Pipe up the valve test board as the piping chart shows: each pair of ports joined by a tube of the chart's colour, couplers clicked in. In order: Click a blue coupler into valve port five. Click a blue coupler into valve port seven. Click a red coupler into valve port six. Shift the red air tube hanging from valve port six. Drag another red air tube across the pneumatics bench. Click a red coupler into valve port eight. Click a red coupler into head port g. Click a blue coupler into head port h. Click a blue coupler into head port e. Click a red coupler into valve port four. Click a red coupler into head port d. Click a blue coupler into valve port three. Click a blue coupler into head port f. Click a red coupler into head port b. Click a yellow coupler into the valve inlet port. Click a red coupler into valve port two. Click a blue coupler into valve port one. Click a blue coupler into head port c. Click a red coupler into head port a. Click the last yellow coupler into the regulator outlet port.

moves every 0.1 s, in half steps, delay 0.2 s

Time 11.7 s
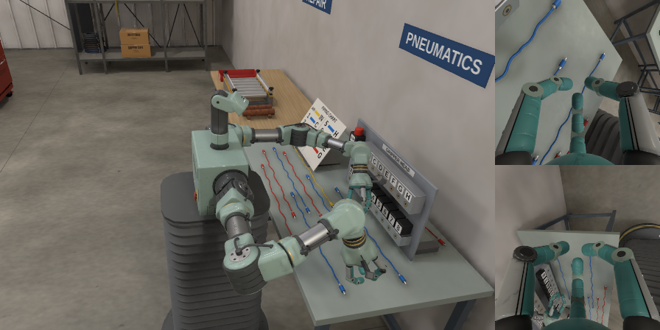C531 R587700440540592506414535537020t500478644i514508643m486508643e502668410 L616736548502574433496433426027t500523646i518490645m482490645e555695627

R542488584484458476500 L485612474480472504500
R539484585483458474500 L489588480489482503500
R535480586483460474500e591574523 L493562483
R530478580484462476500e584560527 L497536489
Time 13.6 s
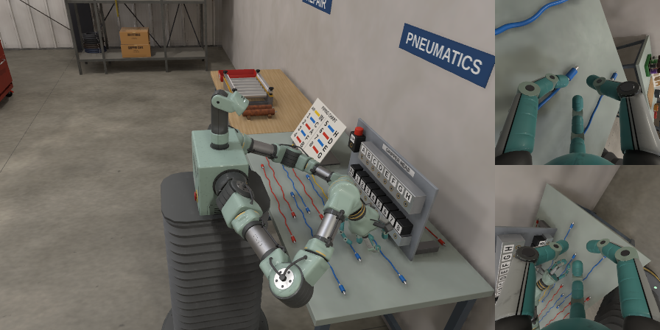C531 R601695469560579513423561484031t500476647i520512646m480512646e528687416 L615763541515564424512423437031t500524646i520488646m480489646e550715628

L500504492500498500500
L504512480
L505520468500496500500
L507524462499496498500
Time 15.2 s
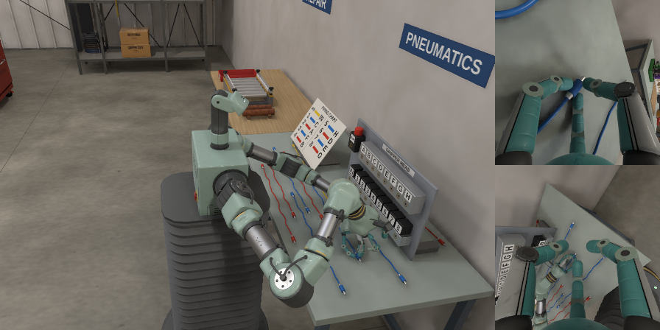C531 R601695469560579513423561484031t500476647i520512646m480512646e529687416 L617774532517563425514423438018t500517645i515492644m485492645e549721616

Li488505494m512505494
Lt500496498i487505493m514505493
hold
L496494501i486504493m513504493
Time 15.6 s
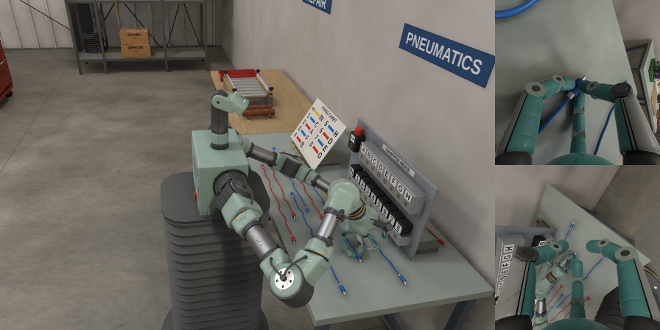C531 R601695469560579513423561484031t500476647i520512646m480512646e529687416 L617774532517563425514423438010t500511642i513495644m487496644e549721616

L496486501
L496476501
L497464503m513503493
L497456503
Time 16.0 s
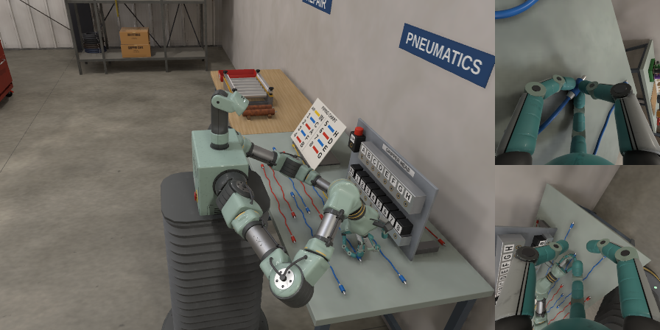C531 R601695469560579513423561484031t500476647i520512646m480512646e529687416 L617772532517563425514423438010t500511642i513496644m487496644e550721616

L497450503
L496450501
L496460501
Lm514503493
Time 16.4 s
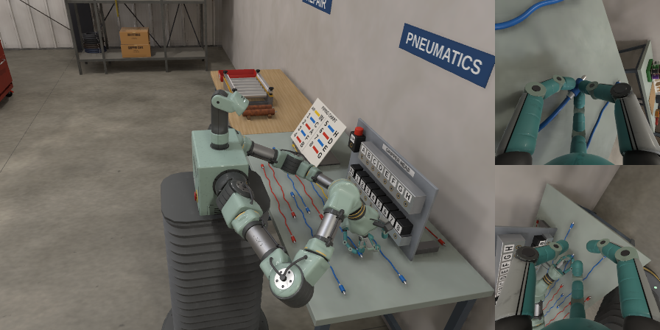C531 R601695469560579513423561484031t500476647i520512646m480512646e529687416 L617766533517563425514423438010t500511642i513496644m487496644e551717619

Li486503493
hold
hold
hold
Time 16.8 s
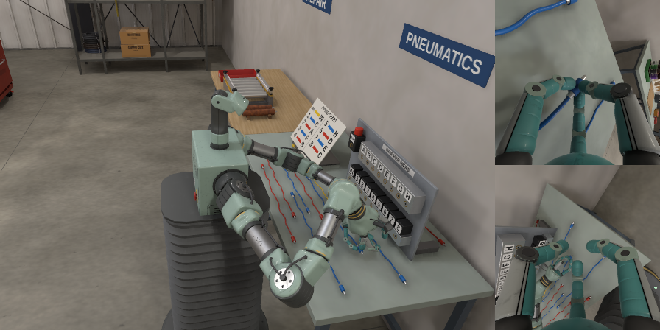C531 R601695469560579513423561484031t500476647i520512646m480512646e529687416 L617764532517563425514423438009t500510642i513495644m487496644e551716620

hold
L496474507
L494454513502498501500
L491442529510488503500
L488448540517476505500i485503493m514502493
L486458548523466507500e505440552
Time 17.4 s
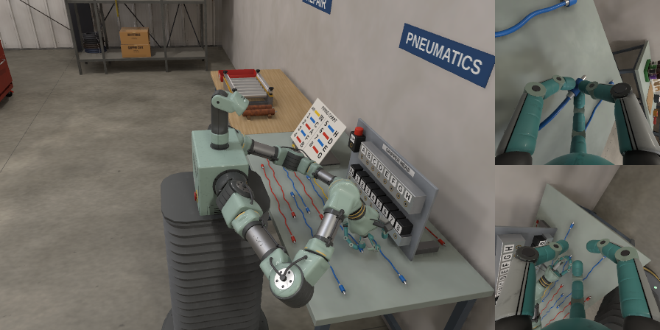C531 R601695469560579513423561484031t500476647i520512646m480512646e529687416 L617760533518564425514423438009t500510642i513495644m487496644e552713623

L485466550524462509500i485503492
L486472548526460512500t500498499
L488476547524458511500
L489478545521456513500
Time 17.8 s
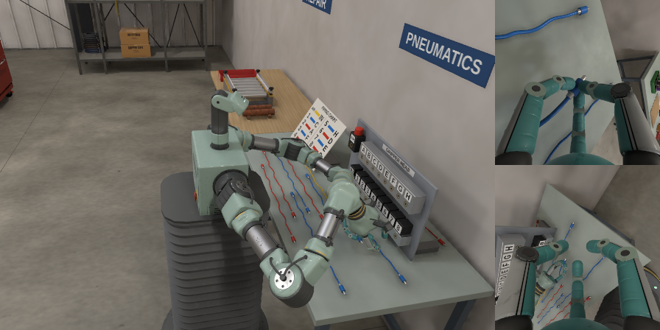C531 R601695469560579513423561484031t500476647i520512646m480512646e529687416 L616754541527573437528431433009t500510642i513495644m487495644e553703631

L489480545519454512500i485503492
L489480545517454513500
L489480543515454513500m515502492
L489482543512454510500
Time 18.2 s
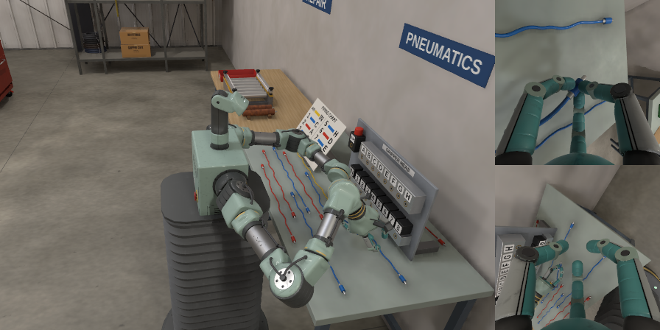C531 R601695469560579513423561484031t500476647i520512646m480512646e529687416 L615751548534581453548442435009t500510642i513495644m487495644e553694633

L489482543508452509500
L489484545505450506500
L490484547501450502500i484502492
L492486548499452498500
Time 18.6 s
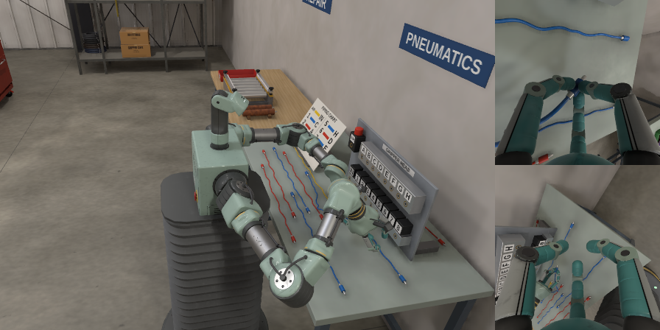C531 R601695469560579513423561484031t500476647i520512646m480512646e529687416 L613749555540586468567449446009t500510642i513495644m487495644e554689635

L492486546496452493500
L494488546495452488500
L497490545494454484500
L501494546495454482500
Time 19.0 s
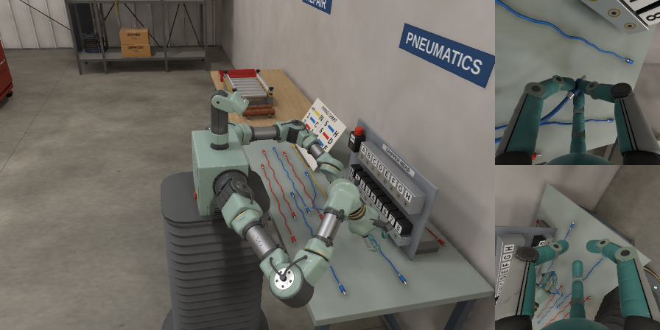C531 R601695469560579513423561484031t500476647i520512646m480512646e529687416 L613747563549585480579447469009t500510642i513495644m487495644e552687638

L504498543496456478500
L511502541497456476500t500499500
L517506534497458474500e507488483
Re502498501 L524514526498460472500m516502492e519442449
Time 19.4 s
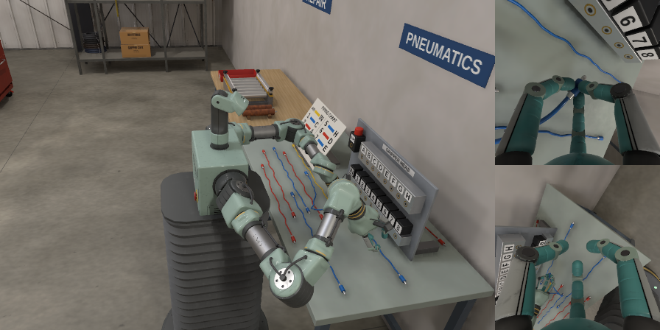C531 R601695469560579513423561484031t500476647i520512646m480512646e529687416 L614747570560579490578439487009t500510642i513495644m487495644e552688640

L532518518500460471500e530398409
L539524516503460470500e533396378
L549526517503462470500e528424366
L565524520503472478500e519470395
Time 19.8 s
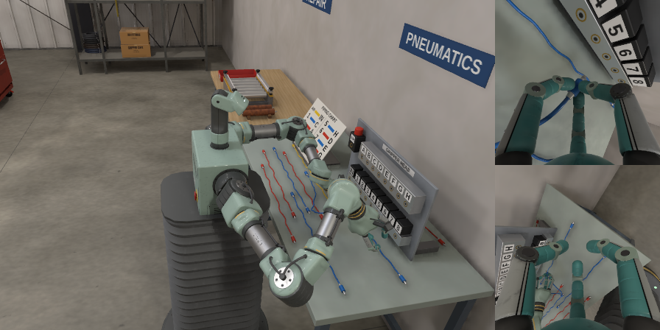C531 R601695469560579513423561484031t500476647i520512646m480512646e528686416 L618749574572569504569428504010t500510642i513495644m487495644e555677630

L575522523500482485500
L571518521
L555514519
R497496503 L534506512
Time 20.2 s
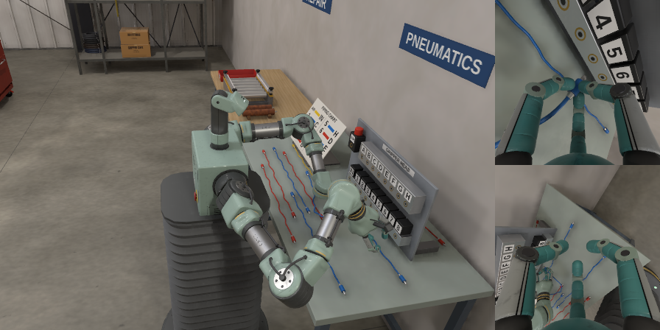C531 R601695469560579513423561484031t500476647i520512646m480512646e528686416 L630754577578560517559420513010t500510642i513495644m487495644e558675617

hold
hold
L498496499
hold
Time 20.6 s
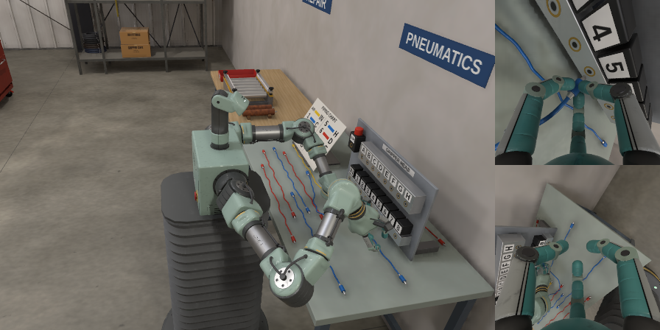C531 R601695469560579513423561483031t500476647i520512646m480512646e528686416 L635755579578560517559420513010t500510642i513495644m487495644e558677617

hold
Li484503491
hold
hold
hold
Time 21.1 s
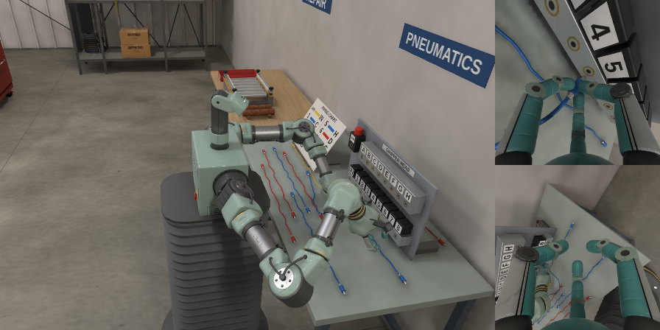C531 R601695469560579513423561484031t500476647i520512646m480512646e528686416 L635755578578560517559420513010t500510642i513495644m487495644e558677617

hold
L505496504501498498500
L513498506
L517498505
L517498505
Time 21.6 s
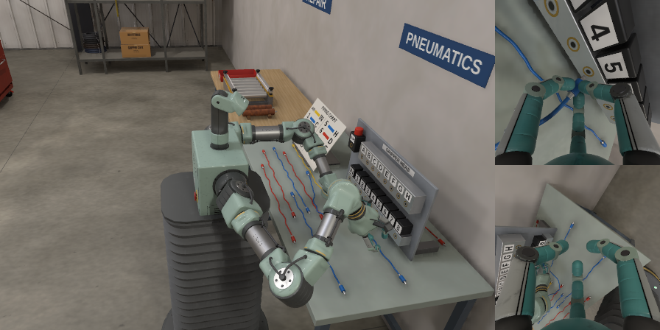C531 R601695469560579513423561484031t500476647i520512646m480512646e528686416 L636755579578560517558420513010t500510642i513495644m487495644e558678616

L513496504
L511496503m517502491
L507496504
L505496504
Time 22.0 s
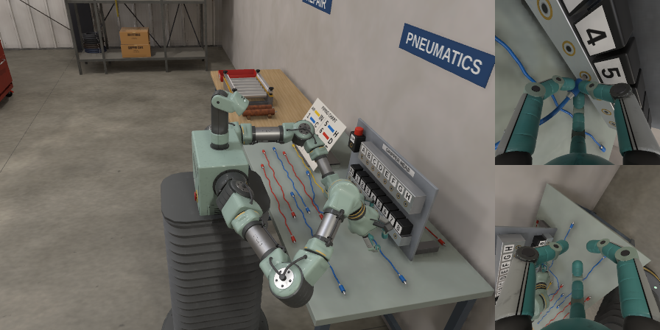C531 R601695469560579513423561484031t500476647i520512646m480512646e528686416 L639755579579559518558420513010t500510642i513495644m487495644e558679616

Li483503491
hold
Lt501500500
hold
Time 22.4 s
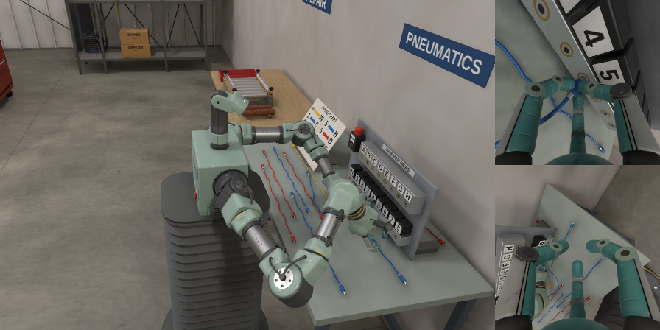C531 R601695469560579513423561484031t500476647i520512646m480512646e528686416 L639755579578559518558420513010t500510642i513494644m487494644e558679616

hold
L501498502t500495498i478506487m521506487
L507496504t500494497i477506485m523506486
L511496505i476506485
L513496506
L515496507t500496498m523507485
